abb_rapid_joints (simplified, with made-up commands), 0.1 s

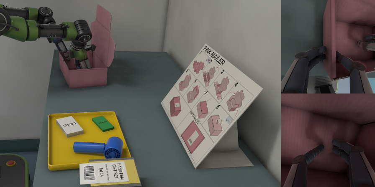R joints -18 9 75 37 -78 76, 519 -19 22, 22 0 -98, 36 -93 8, 20, tips 0 -19 146, 12 18 147, -12 18 146. L joints 9 -13 96 60 -75 60, 463 145 50, 44 -24 -87, -3 -97 25, 15, tips 0 20 145, 12 -11 145, -12 -12 145. Torso joints 738. Base. Camera 294 -1364 584, 32 85 -43, 94 -32 9
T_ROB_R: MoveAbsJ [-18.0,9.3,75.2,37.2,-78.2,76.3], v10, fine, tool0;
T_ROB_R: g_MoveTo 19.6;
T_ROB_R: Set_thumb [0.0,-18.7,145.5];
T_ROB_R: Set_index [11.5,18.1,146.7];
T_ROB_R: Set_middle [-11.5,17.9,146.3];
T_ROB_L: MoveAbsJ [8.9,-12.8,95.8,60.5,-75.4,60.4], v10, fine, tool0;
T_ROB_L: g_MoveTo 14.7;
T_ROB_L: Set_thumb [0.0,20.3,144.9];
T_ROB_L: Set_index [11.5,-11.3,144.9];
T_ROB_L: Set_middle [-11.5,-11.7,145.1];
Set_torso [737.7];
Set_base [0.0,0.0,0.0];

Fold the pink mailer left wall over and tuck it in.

T_ROB_R: MoveAbsJ [-18.2,9.4,73.7,36.5,-77.3,76.0], v60, fine, tool0;
T_ROB_R: g_MoveTo 22.8;
T_ROB_R: Set_thumb [0.0,-21.3,146.9];
T_ROB_R: Set_index [11.5,17.8,146.8];
T_ROB_R: Set_middle [-11.5,17.8,146.6];
T_ROB_L: MoveAbsJ [11.2,-12.2,94.8,64.4,-77.8,58.9], v200, fine, tool0;
T_ROB_L: g_MoveTo 0.1;
T_ROB_L: Set_thumb [0.0,-3.3,134.4];
T_ROB_L: Set_index [11.5,4.8,137.9];
T_ROB_L: Set_middle [-11.5,4.4,138.1];
